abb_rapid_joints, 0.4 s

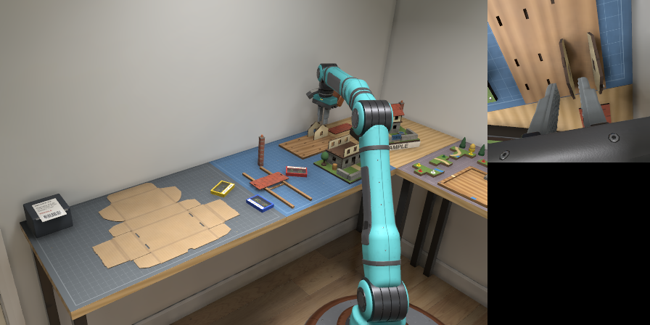R joints 31 28 68 0 83 59, 807 -452 100, 0 0 -100, 100 0 0, 24. Base. Camera -553 1078 942, 69 -55 -47, -61 -79 3
MoveAbsJ [31.3,27.9,68.4,0.2,83.5,58.8], vmax, fine, tool0;
g_MoveTo 24.1;
Set_base [0.0,0.0,0.0];

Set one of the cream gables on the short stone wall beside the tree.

MoveAbsJ [31.2,27.8,69.7,0.2,82.2,58.8], vmax, fine, tool0;
